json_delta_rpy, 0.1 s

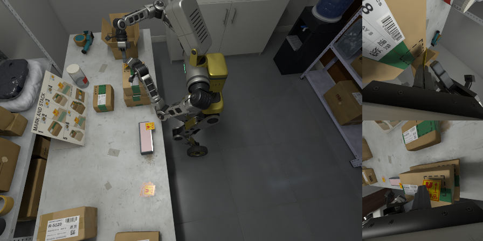R 479 -158 266, 3 51 -86, 11 -86 -50, 0. L 448 -154 250, 45 -77 -46, 58 -14 80, 1. Base. Camera 222 758 1138, -7 -47 -88, -100 8 3

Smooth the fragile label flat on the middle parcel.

{"right": {"position": {"x": 0.1, "y": 0.3, "z": -3.1}}, "left": {"position": {"x": -0.1, "y": -0.2, "z": -2.0}}}
